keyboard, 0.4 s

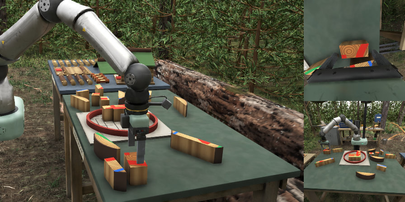R -31 408 877, 0 100 0, 26 0 -96, 110. Base. Camera 497, 1 28 96, 100 -4 0

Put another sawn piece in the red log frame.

> f17
